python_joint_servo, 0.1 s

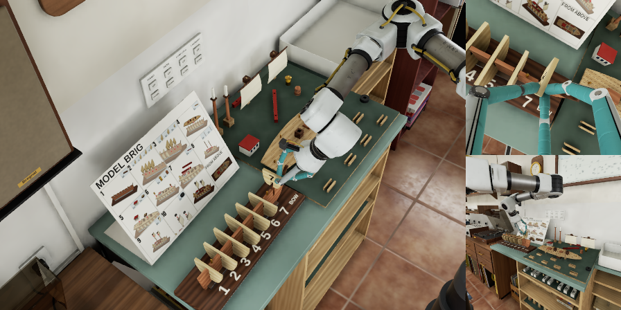R joints 90 49 -98 122 -126 81 5, 519 -166 986, 50 -10 -86, -29 -96 -5, 3, tips 0 -12 199, 6 4 198, -3 4 199. Torso joints 437. Base. Camera 291 669 2112, 26 -59 -76, -94 -34 -6
arm.servo_j([1.569, 0.861, -1.717, 2.136, -2.197, 1.421, 0.094])
arm.gripper.move(0.003)
arm.move_thumb(0.000, -0.012, 0.199)
arm.move_index(0.006, 0.004, 0.198)
arm.move_middle(-0.003, 0.004, 0.199)
torso.move(0.437)
base.move(0.000, 0.000, 0.000)

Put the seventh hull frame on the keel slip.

arm.servo_j([1.568, 0.860, -1.716, 2.135, -2.196, 1.420, 0.094])
arm.move_thumb(0.000, 0.002, 0.194)
arm.move_index(-0.008, -0.005, 0.192)
arm.move_middle(0.010, -0.006, 0.192)
